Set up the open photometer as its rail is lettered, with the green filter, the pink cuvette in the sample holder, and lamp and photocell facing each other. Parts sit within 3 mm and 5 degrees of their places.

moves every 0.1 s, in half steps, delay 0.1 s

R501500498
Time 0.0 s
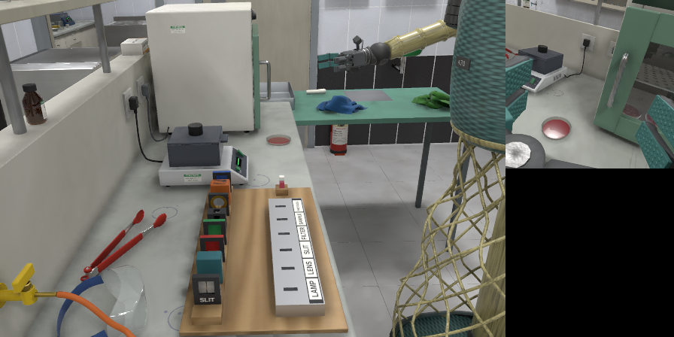C524 R568579662406506466466508594112e736538690

R491500490501500496500
R475498481501498490500
R453498465503498484500
R434498447505498479500
R425496436506498477500
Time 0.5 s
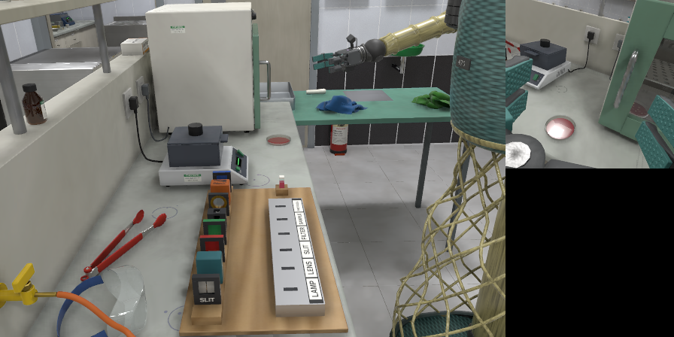C524 R561579656408515465466509594112e729535695

R424498431507498475500
R426498428508498477500
R427496424508500477500
R428496422509502480500
R430496421508504482500
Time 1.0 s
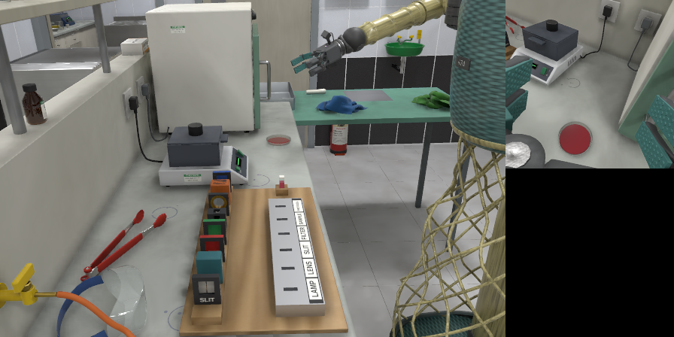C524 R540579637414538465467511594112e697531710

R433494420507504486500
R436496415509504486500
R439496413510504489500
R440496409508504490500
R443496408508506490500
